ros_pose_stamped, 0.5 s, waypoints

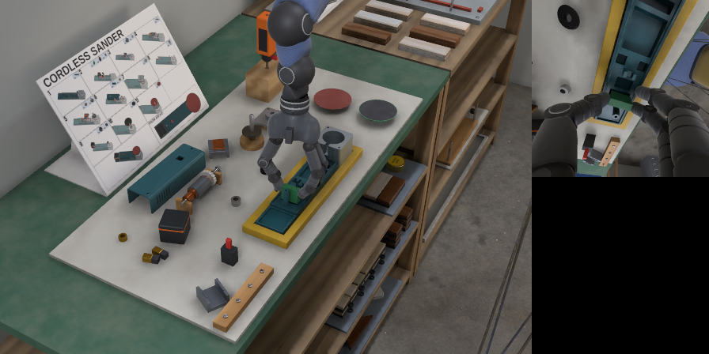R 638 -119 76, -1 18 -98, -100 7 3, 36, tips 0 -28 176, 15 34 178, -15 27 178. Base. Camera 438 1167 1158, 15 -76 -63, -98 -19 0
pose: {position: {x: 0.6375, y: -0.1187, z: 0.0759}, orientation: {x: -0.680, y: 0.728, z: 0.071, w: 0.057}}
gripper: {position: 0.0363}
thumb: {thumb_x: 0.0000, thumb_y: -0.0282, thumb_z: 0.1762}
index: {index_x: 0.0152, index_y: 0.0338, index_z: 0.1782}
middle: {middle_x: -0.0152, middle_y: 0.0274, middle_z: 0.1785}
base: {forward: 0.0000, left: 0.0000, turn_left: 0.000}

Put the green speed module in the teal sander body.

pose: {position: {x: 0.6399, y: -0.1225, z: 0.0742}, orientation: {x: -0.680, y: 0.728, z: 0.069, w: 0.056}}
gripper: {position: 0.0218}
thumb: {thumb_x: 0.0000, thumb_y: -0.0214, thumb_z: 0.1741}
index: {index_x: 0.0152, index_y: 0.0334, index_z: 0.1781}
middle: {middle_x: -0.0152, middle_y: 0.0168, middle_z: 0.1753}
